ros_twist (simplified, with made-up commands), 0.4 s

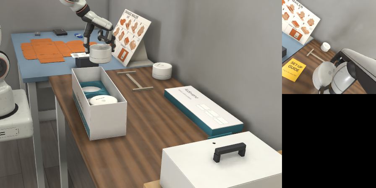R 547 276 201, 1 1 -100, 100 -4 1, 68, tips 22 6 177, 22 126 178, 9 64 89, -15 61 79, -31 59 72. Base. Camera 119 -1203 655, 37 84 -41, 92 -38 5

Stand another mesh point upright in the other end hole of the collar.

twist: {linear: {x: -0.075, y: -0.118, z: 0.037}, angular: {x: 0.04, y: -0.05, z: 0.68}}
gripper: {position: 0.053}
thumb: {thumb_x: 0.000, thumb_y: 0.000, thumb_z: 0.000}
index: {index_x: 0.000, index_y: 0.000, index_z: 0.000}
middle: {middle_x: 0.000, middle_y: 0.000, middle_z: 0.000}
ring: {ring_x: 0.000, ring_y: 0.000, ring_z: 0.000}
little: {little_x: 0.000, little_y: 0.000, little_z: 0.000}
cmd_vel: {linear: {x: 0.000, y: 0.000}, angular: {z: 0.000}}
